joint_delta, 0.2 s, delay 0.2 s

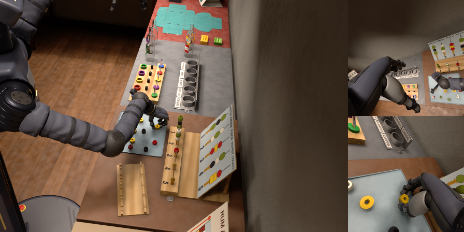R joints 59 11 -77 73 30 -62 55, 626 22 881, 0 0 -100, 98 21 0, 19, tips 15 28 125, 24 61 126, 6 64 125, -10 41 66, -22 40 59. L joints 139 21 -88 80 100 -98 60, 491 54 1453, 0 0 -100, -100 0 0, 96, tips 15 12 123, 21 -106 124, 4 -106 125, -13 -107 122, -28 -104 102. Torso joints 772. Base. Camera 195 -1145 1977, 31 71 -64, 94 -33 9

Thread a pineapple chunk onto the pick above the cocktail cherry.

R500500500500500500500482t501516496i499494498m500494497r500500497l501500497 B500500500
